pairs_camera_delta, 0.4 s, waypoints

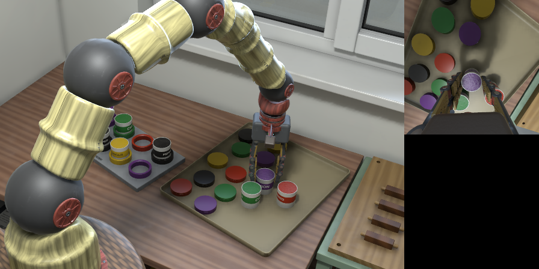R 167 104 1620, -3 80 60, 100 8 -6, 49. Base. Camera 1117, 2 -80 -60

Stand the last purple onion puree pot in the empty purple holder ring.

position x=-12 y=-46 z=-32 rotation rx=+0.1 ry=+0.0 rz=+0.0 grip=-3 | base forward=+0 left=+0 turn_left=+0.0
